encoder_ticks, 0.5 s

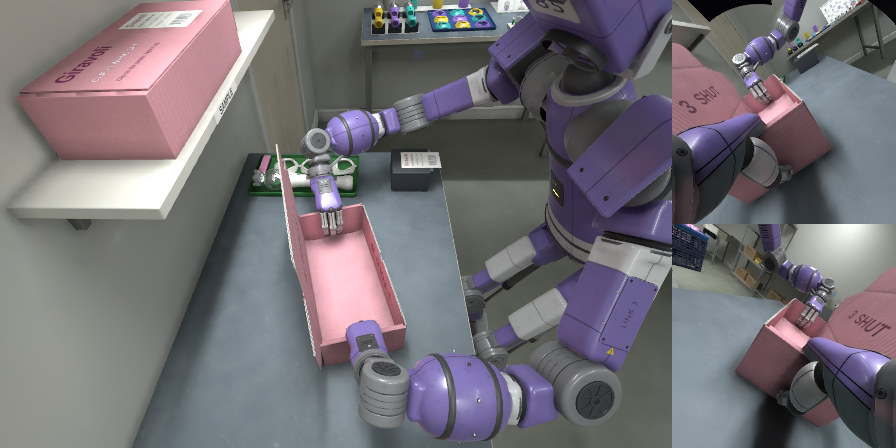R joints 73 32 -45 71 95 -81 -77, 522 -112 837, -2 17 -99, -13 98 17, 4, tips 14 43 121, 21 62 125, 4 62 126, -13 63 122. L joints 49 37 -8 84 84 -92 -74, 477 242 837, 2 -17 -98, -11 98 -17, 5, tips 16 -42 123, 21 -61 125, 4 -61 125, -13 -62 122. Torso joints 427. Base. Camera 523 555 1552, 0 -69 -73, -100 7 -6
2874,2408,1541,2856,3135,1130,1172,4,14,43,121,21,62,125,4,62,126,-13,63,122,2608,2465,1956,3002,3006,999,1207,5,16,-42,123,21,-61,125,4,-61,125,-13,-62,122,427,0,0,2048

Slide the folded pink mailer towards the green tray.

2888,2445,1571,2764,3154,1124,1123,0,16,51,118,21,52,122,4,57,123,-12,61,122,2796,2348,1845,2783,2949,991,1125,0,18,-53,118,21,-51,122,4,-56,122,-12,-59,121,427,0,0,2048
